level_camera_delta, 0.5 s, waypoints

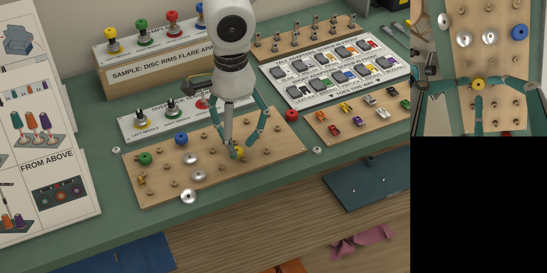R 0 700 682, 0 100 0, 24 0 97, 37, tips 0 -25 200, 21 12 200, -21 13 200. Base. Camera 732, -6 70 71, 100 9 0

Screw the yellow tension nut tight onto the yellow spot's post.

R500517500500500500501i500500500m500500500 B500500500
